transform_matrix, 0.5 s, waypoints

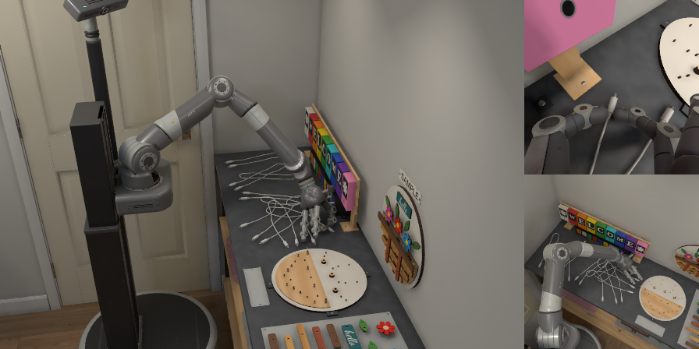R 738 -157 858, 36 -49 -80, -72 -69 10, 6, tips 0 -17 158, 30 125 157, 0 12 160, -30 125 157. Base. Camera 215 -1890 2144, 13 85 -50, 99 -16 -1
matrix: 0.599 -0.717 0.357 0.738 -0.534 -0.689 -0.489 -0.157 0.597 0.102 -0.796 0.858; gripper: 0.006; thumb: 0.000 -0.017 0.158; index: 0.030 0.125 0.157; middle: 0.000 0.012 0.160; ring: -0.030 0.125 0.157
base: 0.000 0.000 0.000

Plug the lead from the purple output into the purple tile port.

matrix: 0.600 -0.717 0.355 0.738 -0.533 -0.689 -0.490 -0.157 0.597 0.105 -0.796 0.857; gripper: 0.000; thumb: 0.000 0.000 0.147; index: 0.030 0.118 0.163; middle: 0.000 -0.015 0.140; ring: -0.030 0.117 0.163
